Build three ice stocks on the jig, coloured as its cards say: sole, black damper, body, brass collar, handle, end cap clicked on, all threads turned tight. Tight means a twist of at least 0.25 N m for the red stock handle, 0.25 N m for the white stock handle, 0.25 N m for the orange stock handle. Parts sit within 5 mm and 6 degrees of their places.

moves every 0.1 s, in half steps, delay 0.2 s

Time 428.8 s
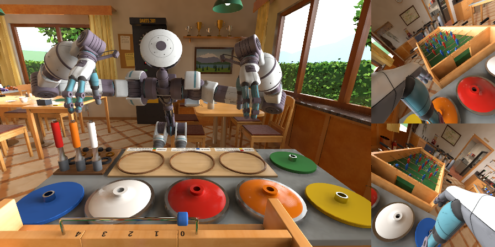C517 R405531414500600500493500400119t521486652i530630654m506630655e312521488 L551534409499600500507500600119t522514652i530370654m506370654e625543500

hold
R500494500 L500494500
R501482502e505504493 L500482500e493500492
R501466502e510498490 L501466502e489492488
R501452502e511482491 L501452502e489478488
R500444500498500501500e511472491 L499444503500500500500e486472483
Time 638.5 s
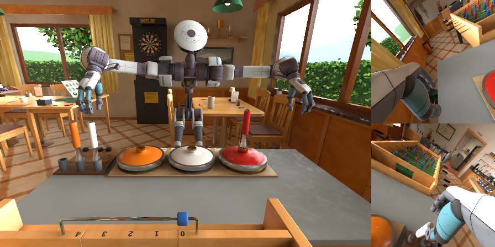C517 R389545449501600500485500401050t521523653i530593655m506593654e342492578 L649549484500600500466500594050t522477653i530407654m506407654e679503617

hold
R500504500
hold
hold
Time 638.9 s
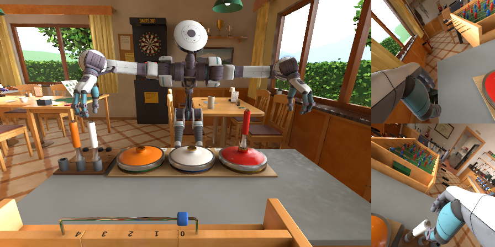C517 R387547449500600500483500401050t521523653i530593655m506593654e341493579 L649550484500600500466500594050t522477653i530407654m506407654e679503617

hold
R500510500
R500524500
R500542500
R500554500e500506500
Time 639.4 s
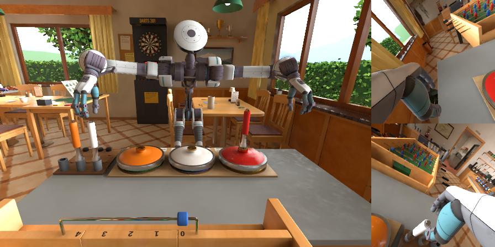C517 R387549449500600500483500401050t521523653i530593655m506593654e341493579 L649550484500600500466500594050t522477653i530407654m506407654e679503617

R500556500
R500548500
R501536502
R500526500t500502500i500497500m500498500
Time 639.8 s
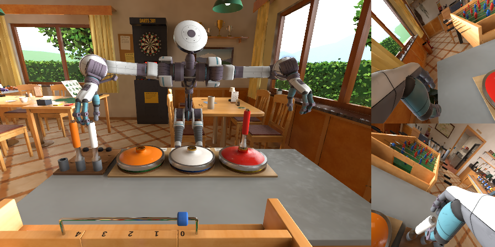C517 R387559449500600500483500401050t521523653i530593655m506593654e341495578 L649550484500600500466500594050t522477653i530407654m506407654e679503617

R500518500t500505500i500494500m500495500
R500512500t500508500i500491500m500492500
Rt500510500i500490500m500490500
Rt500510500i500490500m500489500
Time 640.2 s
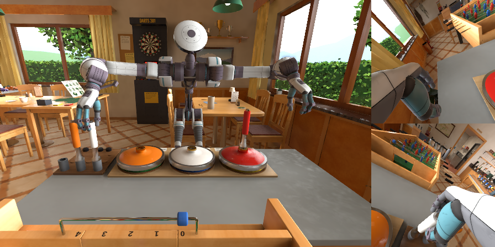C517 R387564449500600500483500401042t521526653i530588655m506589654e341496578 L649549484500600500466500594050t522477653i530407654m506407654e679503617

Rt500509500i500494500m500494500
Rt500497500i500500499m500499500
Rt501507498i500493498m500498499
Rt502517495i500486496m500494497
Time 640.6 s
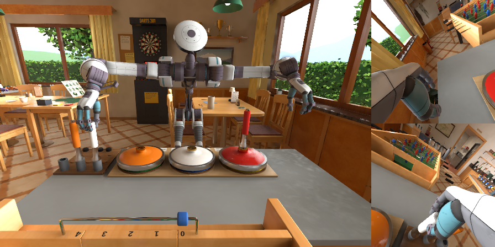C517 R387564449500600500483500401027t521533653i530580655m506580655e341496578 L649550484500600500466500594050t522477653i530407654m506407654e679503617

Rt502525492i499483494m500492496
R500494500500498500500t502521493i499486495m500493497
R500486500500494500500t502517496i499488497m500494499
R500470500498492501500t502518495
R500456500498490501500t502520495i500485496m501493498
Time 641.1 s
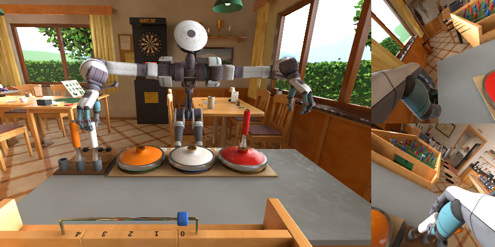C517 R387564449500600500485500401023t521535653i530578654m505579654e341496578 L649550483500600500466500594050t522477653i530407654m506407654e679503617

R500432500500488500500t502523493i500484495m501492497
R507420501502488499500t503525492i499483494e500480504
R539426503500488500500e505476493
R576444508500488500500e510476481
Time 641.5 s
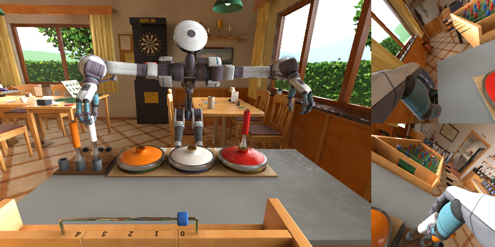C517 R387552449500600500493500400023t521535653i530577655m506579655e341494580 L649549484500600500466500594050t522477653i530407654m506407654e679503617

R602462509500486500500e514480469
R609472510502488499500e518480462
R612482510503488501500e518482460
R612484510500488500500e524476454
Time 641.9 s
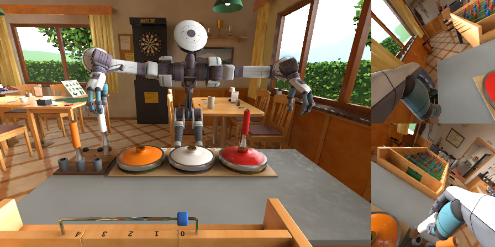C517 R405543450500600500501500400022t521535653i530578655m506579655e343490575 L649550484500600500466500594050t522477653i530407654m506407654e679503617

R612486510500488500500
R611486513500488500500
R613484512500486500500
R612484510499486498500e537472447
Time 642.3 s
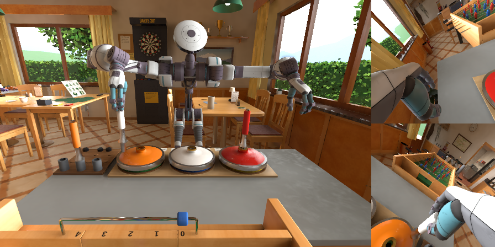C517 R428541452499600500510500400022t521535653i530578655m506579655e348485565 L649550484500600500466500594050t522477653i530407654m506407654e679503617

R612486510502488499500
R612486510502488499500
R613486512500488500500
R612486510499488498500e550478442
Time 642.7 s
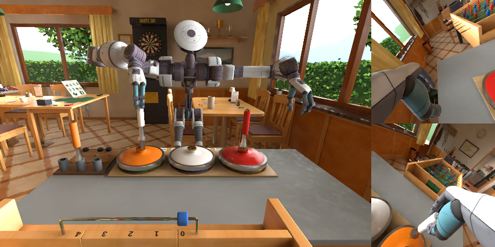C517 R451538454500600500519500402022t521535653i530578655m506579655e356480553 L649550484500600500466500594050t522477653i530407654m506407654e679503617

R612484510499488498500e552470445
R612486510499486498500e558470444
R613490512500488500500
R610492511500488500500
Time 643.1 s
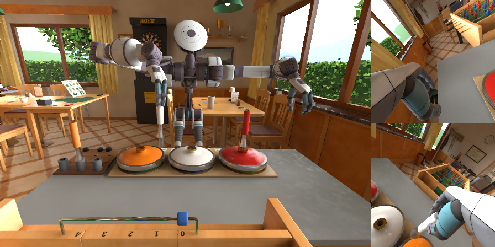C517 R473536456500600500527500404022t521535653i530578655m506579655e367475542 L649550484500600500466500594050t522477653i530407654m506407654e679503617

R603498511500488500500
R590502509499488498500e551492457
R568508507501488497500e540496468
R547514506502488499500e528502477
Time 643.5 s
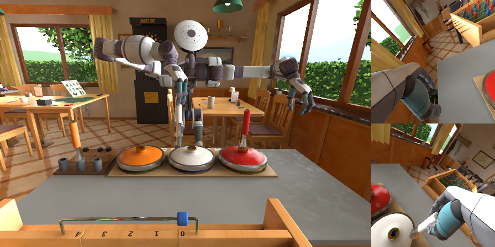C517 R495535458500600500535500406022t521535653i530578655m506579655e380473531 L649550483500600500466500594050t522477653i530407654m506407654e679503617

R525514504500490500500e512504489
R510510501499492498500
R503504501
R500502500500498500500
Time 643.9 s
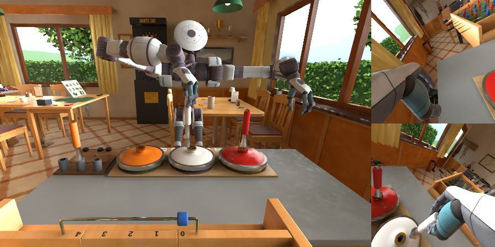C517 R501538459500600500542500409022t521535653i530578655m506579655e384473527 L649550483500600500466500594050t522477653i530407654m506407654e679503617

hold
hold
hold
hold
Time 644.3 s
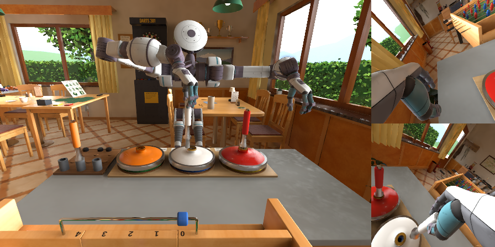C517 R501539459500600500543500410022t521535653i530578655m506579655e384473527 L649550484500600500466500594050t522477653i530407654m506407654e679503617

R505500513
R512502525
R521504541
R527506547497500499500
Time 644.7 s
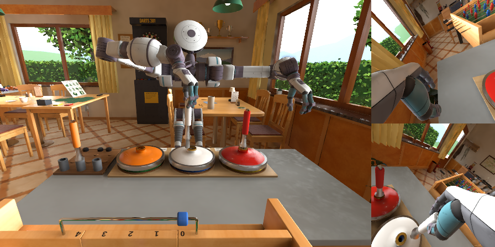C517 R502539461500600500543500410022t521535653i530578655m506579655e384473527 L649550483500600500466500594050t522477653i530407654m506407654e679503617

R524508542m500491496
R515510531
R506512515
R503512505
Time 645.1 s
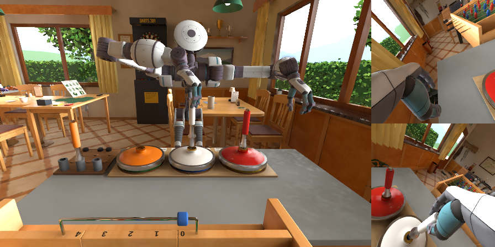C517 R507541469500600499543499410022t521535653i530577655m505578654e385474526 L649550484500600500466500594050t522477653i530407654m506407654e679503617

R500510500
R500508500
R500508500
R501508502e500498500
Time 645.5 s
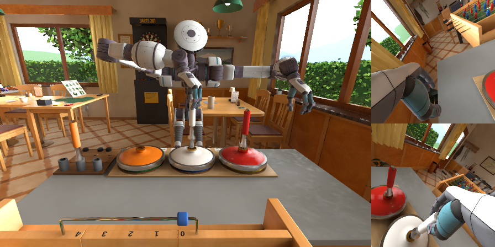C517 R507544470500600499543499410022t521535653i530577655m505578654e385475526 L649550483500600500466500594050t522477653i530407654m506407654e679503617

R498508501e500500500
R498508501500500500500e498500501
hold
hold
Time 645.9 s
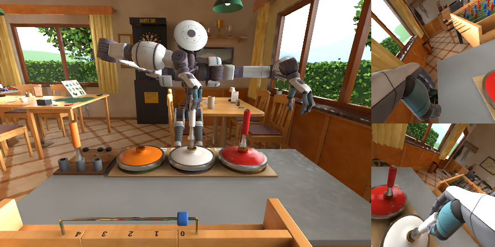C517 R507544470501600499543499410022t521536653i530577655m505578654e385475526 L649549484500600500466500594050t522477653i530407654m506407654e679503617

R499500498
R499492498
R499482498
R500474500
R501476502
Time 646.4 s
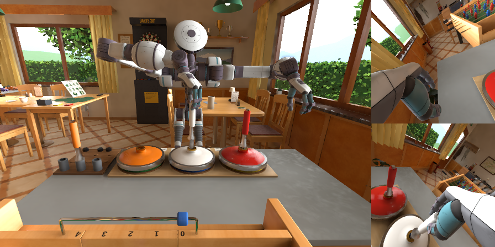C517 R507543470500600499543499410022t521535653i530577655m505578654e385474526 L649550483500600500466500594050t522477653i530407654m506407654e679503617

R501482502
R500490500
R500494500
hold
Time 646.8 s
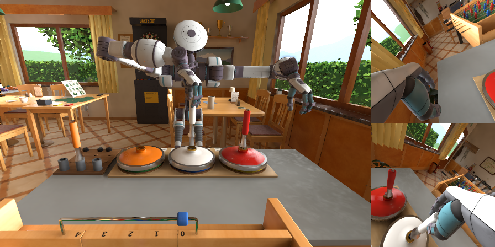C517 R507539470501600499543499410022t521535653i530577655m505578654e385473527 L649549484500600500466500594050t522477653i530407654m506407654e679503617

R500496500
hold
hold
R500508500
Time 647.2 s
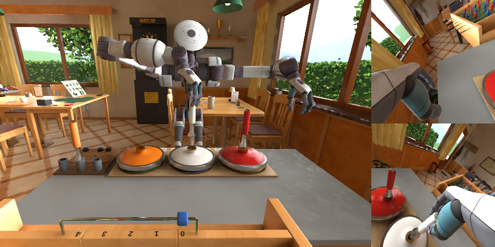C517 R507539470501600499543499410022t521535653i530577655m505578654e385472527 L649550484500600500466500594050t522477653i530407654m506407654e679503617

R499516503t502524493
R499518503502500499500
R500512500
R499508498
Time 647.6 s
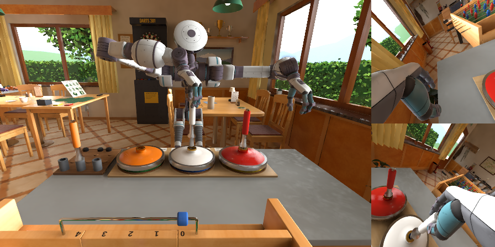C517 R507542470501600499543499410022t521535653i530577655m505578654e385474526 L649550484500600500466500594050t522477653i530407654m506407654e679503617

R500508500
R500506500
R501506502
hold
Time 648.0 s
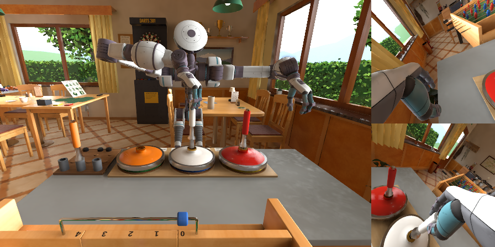C517 R507544470501600500543499410022t521535653i530577655m505578654e385475526 L649550484500600500466500594050t522477653i530407654m506407654e679503617

hold
R500498500
hold
R500500500
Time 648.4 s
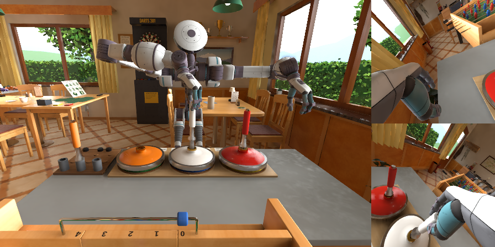C517 R507544470501600500543499410022t521535653i530577655m505578654e385476526 L649550484500600500466500594050t522477653i530407654m506407654e679503617

R500506500e498498501
R500516500e497504499
R500528500e498512497
R500534500e502514495
R500530500
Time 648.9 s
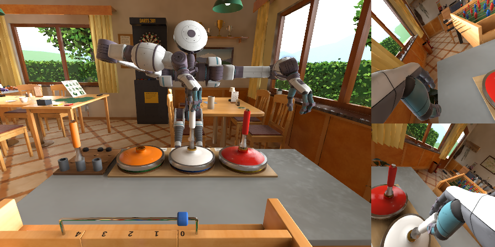C517 R507547470501600500543499410022t521535653i530577655m505578654e385477525 L649550484500600500466500594050t522477653i530407654m506407654e679503617

R500520500
R500512500499500498500
R499508503
hold
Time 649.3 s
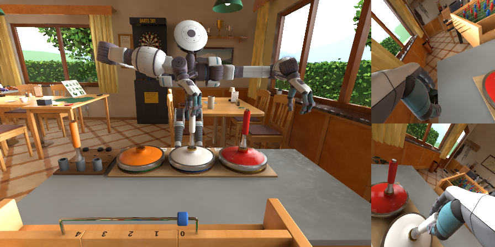C517 R507553470501600500543499410022t521535653i530577655m505578654e385479525 L649550483500600500466500594050t522477653i530407654m506407654e679503617

hold
hold
R500498500501540502500t502522493i500485495m501492497e526506481
R497498499501580502500t502519495i500487496m501494498
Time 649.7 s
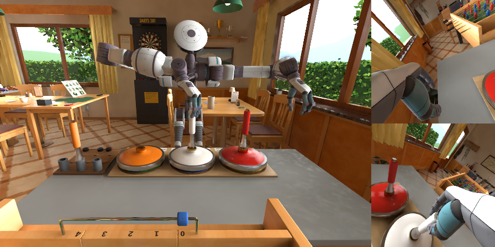C517 R507554470502600499543499410022t521535653i530577655m505578654e385480525 L649550484500600500466500594050t522477653i530407654m506407654e679503617

R499500503501604502500t502517495i499489496
R501496502499612503500t502515496i499488496m501495498e605478445
R496496505500616504500t500513496i499488496
R497496506502618503500e626464454
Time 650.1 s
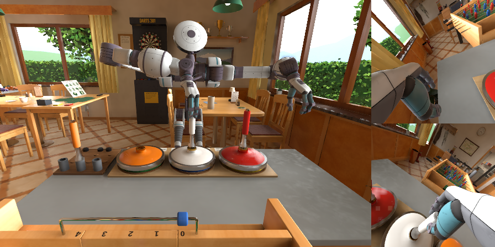C517 R507554470502600500490500400022t522536653i530579655m505579655e399479516 L649550483500600500466500594050t522477653i530407654m506407654e679503617

R499496507502618503500t500512497e636422471
R499496507502618503500t499512497i499488497e643384493
R499496507502618503500i499489497m500495498e634398502
R499496507502618503500e601456496
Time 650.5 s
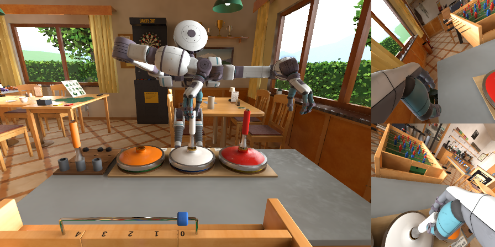C517 R507554469502600500420501439023t523536653i531579655m506579654e424466510 L649550483500600500466500594050t522477653i530407654m506407654e679503617

R501496506502618503500
R501496506503618501500t498511497e543530483
R501496506503616501500
R504496507502616499500
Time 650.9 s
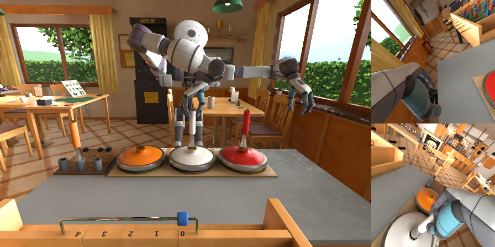C517 R507554469500600499402500517023t523536653i531579655m506579654e439464508 L649550483500600500466500594050t522477653i530407654m506407654e679503617

R506496506502616499500e488530491
R505496504502618499500e471518498
R504496502502618499500
R504496502501618497500
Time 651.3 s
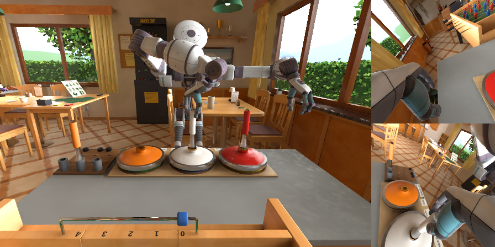C517 R506554469499600499445501584023t523536653i531579655m506579654e437469506 L649550483500600500466500594050t522477653i530407654m506407654e679503617

R504496500500618496500
R504496500500618496500
R503496498500618496500
R502496496500618496500
